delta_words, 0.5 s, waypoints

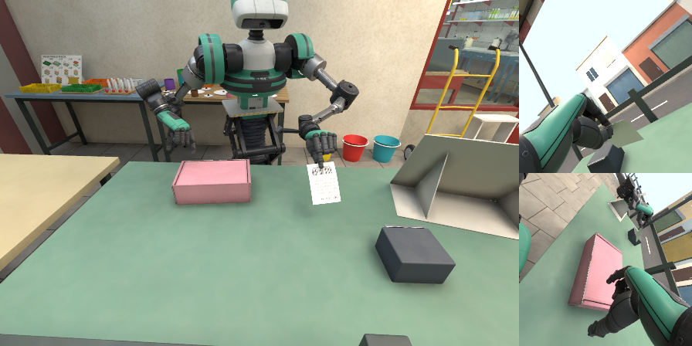R -281 382 766, -8 98 -20, 96 2 -28, 59, tips 15 -3 125, 15 97 125, 6 44 74, -10 40 66, -21 39 59. L 176 333 576, 10 59 -80, -7 81 59, 0, tips 15 -39 124, 17 -49 125, 6 -45 63, -10 -42 56, -22 -42 51. Base. Camera 1297, 0 53 85, 100 -1 0

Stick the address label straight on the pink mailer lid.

R right 0 close 1t500501500m500500500r500500499l500500500 L right 0t501492497i501509496m500500500r500500500l500500500 B448399531
